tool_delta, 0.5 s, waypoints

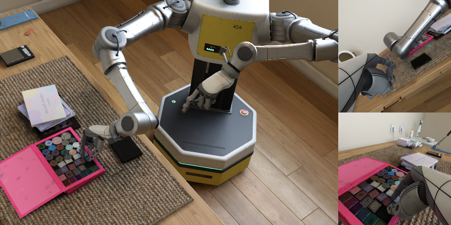R -187 1284 984, -32 89 -31, -79 -8 61, 4, tips 16 36 135, 17 65 135, 6 47 81, -11 43 72. L 197 1134 1098, -14 99 -10, 78 17 61, 0, tips 27 -85 102, 31 -119 131, 6 -44 71, -10 -41 63. Camera 1319, 5 73 68, 100 -8 0

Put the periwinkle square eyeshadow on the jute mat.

R503499494500500500499t500500500i500500500m500500500r500500500 Lt500500500i500500500m500500499r500500500
